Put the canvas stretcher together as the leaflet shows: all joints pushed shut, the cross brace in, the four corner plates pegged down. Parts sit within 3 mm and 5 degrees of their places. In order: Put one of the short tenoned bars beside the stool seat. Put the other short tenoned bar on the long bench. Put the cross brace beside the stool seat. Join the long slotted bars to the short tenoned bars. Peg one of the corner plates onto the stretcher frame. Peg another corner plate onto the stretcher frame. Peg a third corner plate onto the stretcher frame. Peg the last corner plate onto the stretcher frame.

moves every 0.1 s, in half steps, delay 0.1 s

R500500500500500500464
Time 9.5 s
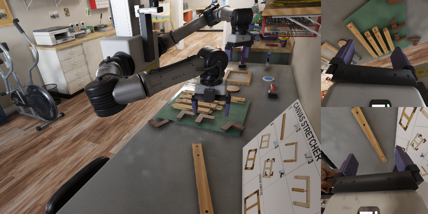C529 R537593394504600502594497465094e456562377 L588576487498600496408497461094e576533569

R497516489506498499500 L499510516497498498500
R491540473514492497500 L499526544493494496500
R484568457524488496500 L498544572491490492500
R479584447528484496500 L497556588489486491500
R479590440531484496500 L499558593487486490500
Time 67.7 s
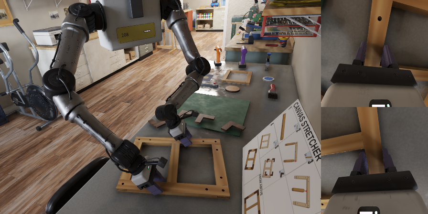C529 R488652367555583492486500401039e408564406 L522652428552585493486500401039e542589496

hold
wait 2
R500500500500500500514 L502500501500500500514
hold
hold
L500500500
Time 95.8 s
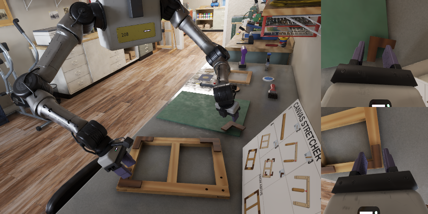C529 R463633371556583492486500401043e374570419 L576639453535588532567500426048e573581517

hold
L500520500
L498540499
L498548499
L498542499
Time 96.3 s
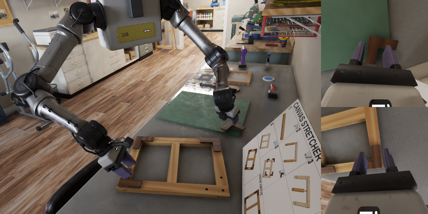C529 R464633371556583492486500401043e374570419 L576644453535588532567500426048e571582517

L500524500
hold
L502500501
L503500499500500500460
L500500500500500500460
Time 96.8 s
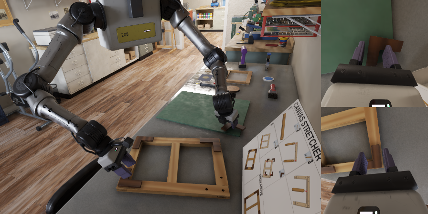C529 R464633371556583492486500401043e374570419 L576648453535588532567500426048e569584516

L498500499500500500460
L500500500
L500500500500500500460
hold
hold
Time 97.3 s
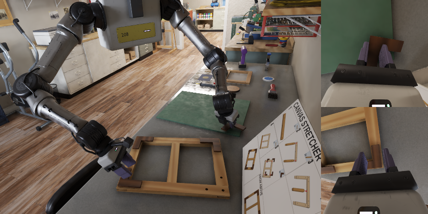C529 R464633371556583492486500401043e374570419 L576648453535588532567500426029e569584516

hold
L500494500
L500468500
L501442498
L503440499
L500454500
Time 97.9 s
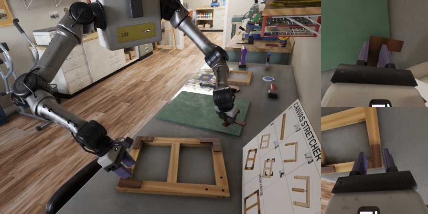C529 R464633371556583492486500401043e374570419 L576641453535588532567500426029e571582517

L499472502
L500484500
hold
hold
hold
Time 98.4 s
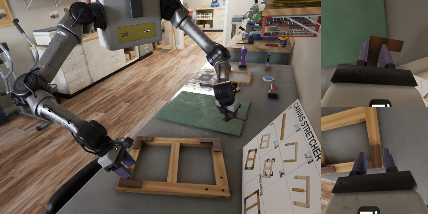C529 R464633371556583492486500401043e374570419 L576635453535588532567500426029e574580518

hold
L501498498 B500500493
B500500480
L498500499 B501500464
R498500499 B501500451
B500500440
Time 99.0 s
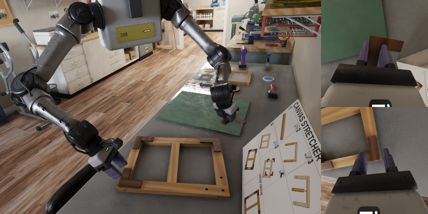C529 R453633371555583488479500402043e369570424 L571635445537588530562500421029e573580511

B499500431
B500501425
B500501423
B500500424
B500499428
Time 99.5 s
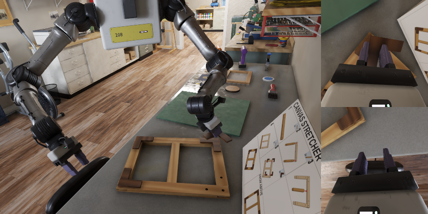C529 R414633377550583475455500411043e346570448 L547635418544588519540500408029e566580483

B500500435
B500500445
B500500457
B500500472
B500500486
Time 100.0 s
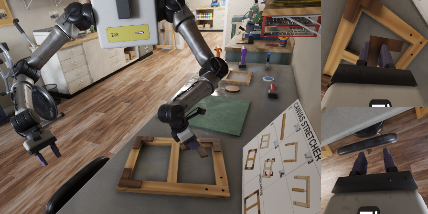C529 R384633389544583465438500422043e332570474 L523635402547588510520500402029e554580460

hold
hold
hold
hold
L505500492500512500500
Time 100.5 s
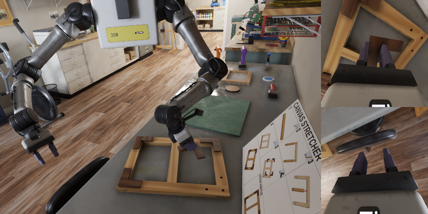C529 R382633390544583465437500423043e331570477 L521635401547588509519500402029e552580458

L511500483500524500500
L516498475500532500500
L517498473500536500500
L518500471500540500500
L518500471500542500500
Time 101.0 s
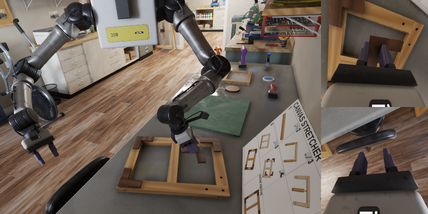C529 R382633389543583464437500423043e331570477 L524635396548588498495501400029e555578457

L519500469500542500500
L519500469499540502500
L518500471499540502500
L518498471498540499500
L518500471498540499500
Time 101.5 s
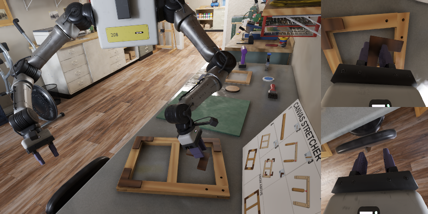C529 R382633390543583464437500423043e331570477 L529635388543588480458500409029e561573457

L518500471500540500500
L515500472500542500500
L515498472500542500500
L515500472499540502500
L517500473499540502500
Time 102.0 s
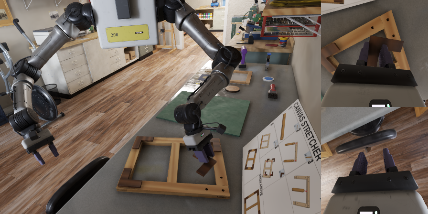C529 R382633390543583464437500423043e331570477 L533635381534588466428500430029e566569457

L517500473500540500500
L515498472500540500500
L515500472500540500500
L514500473500542500500
L514498473500542500500
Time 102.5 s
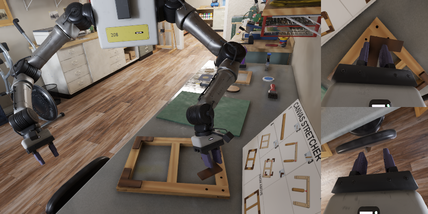C529 R382633390543583464437500423043e331570477 L537635374519588456408500461029e570565457

L514498473499540502500
L516500475499540502500
L516500475500540500500
L514500473500540500500
L513504475500538500500
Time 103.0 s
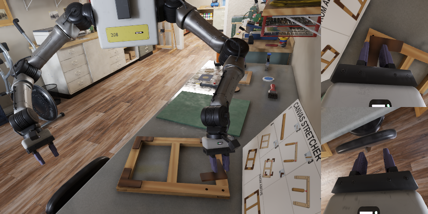C529 R382633390543583464437500423043e331570477 L541635367502588452400500496029e572561456

L509526482500528500500
L505548492500516500500
L500548500
L499528502
L501510498
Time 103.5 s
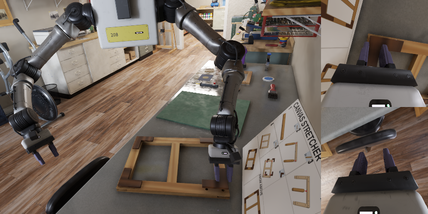C529 R382633390543583465437500423043e331570477 L543643364493588453401500514029e568563454

L501506498
hold
hold
hold
hold
hold
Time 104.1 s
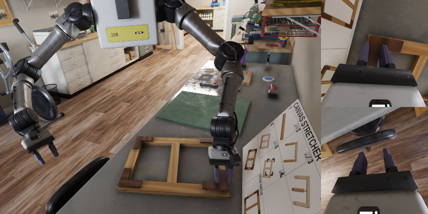C529 R382633390543583464437500423043e331570477 L543644364493588453401500514029e567564454

hold
L501500503
hold
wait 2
L500504500
L502508501
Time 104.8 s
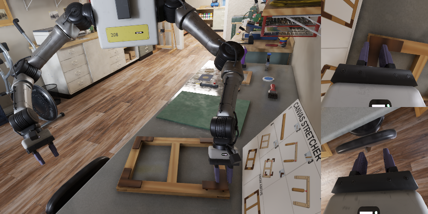C529 R382633390543583464437500423043e331570477 L543644364493588453401500513029e567564454

L502514501
L500516500
L498518499
L500516500
L502510501
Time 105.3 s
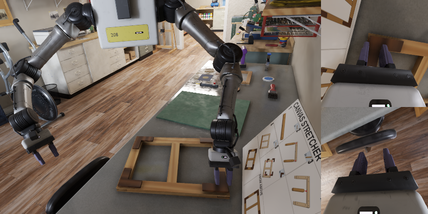C529 R382633390543583464437500423043e331570477 L543648364493588453401500514029e565565454

hold
hold
L500500500
L500498500500500500514
hold
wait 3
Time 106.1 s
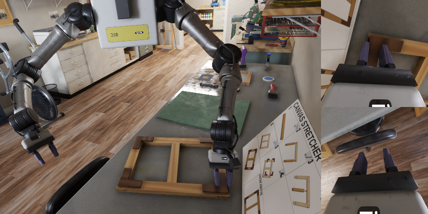C529 R382633390543583465437500423043e331570477 L543649364493588453401500514029e565566454

hold
L500494500
L500470504
L498442511500500500527
L496424533
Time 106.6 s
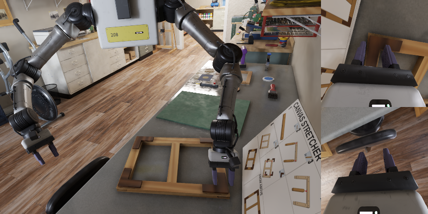C529 R382633390543583465437500423043e331570477 L543646365493588453401500514043e567565454

L490424557
L489440559
L491460544
L493482522
hold
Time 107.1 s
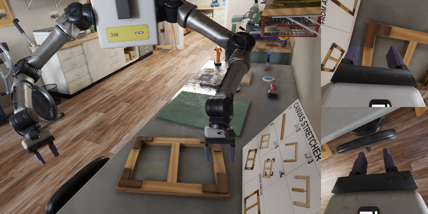C529 R382633390544583465437500423043e331570477 L541630376494588453401500513070e581556462

hold
L500500500
hold
hold
hold
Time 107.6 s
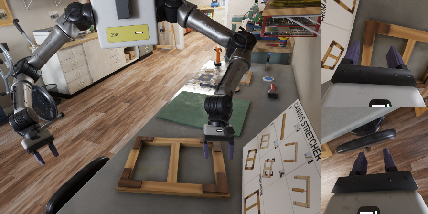C529 R382633390543583464437500423043e331570477 L541629376493588453401500513070e582556463

hold
hold
hold
hold
hold
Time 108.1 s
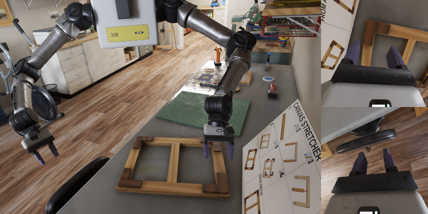C529 R382633390543583464437500423043e331570477 L541629376493588453401500514070e582556463

done
